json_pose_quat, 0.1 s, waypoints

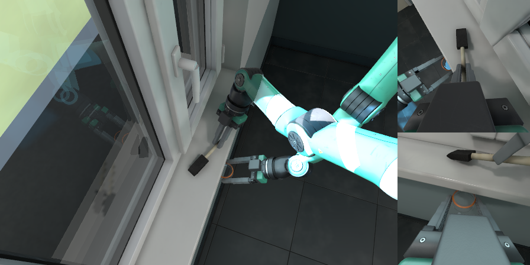R 341 59 934, 84 15 -52, 17 -98 0, 57. L 391 10 1025, 20 43 -88, 90 -44 -1, 10. Base. Camera 274 409 1866, 20 -43 -88, -94 -34 -4
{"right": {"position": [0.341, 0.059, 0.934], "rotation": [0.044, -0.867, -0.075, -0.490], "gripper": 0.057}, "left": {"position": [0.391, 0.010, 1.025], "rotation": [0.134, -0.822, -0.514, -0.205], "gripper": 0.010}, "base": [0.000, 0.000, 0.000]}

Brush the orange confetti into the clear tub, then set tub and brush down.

{"right": {"rotation": [0.040, -0.867, -0.076, -0.490], "gripper": 0.052}, "left": {"position": [0.358, -0.010, 1.018], "rotation": [0.124, -0.824, -0.515, -0.201], "gripper": 0.000}}
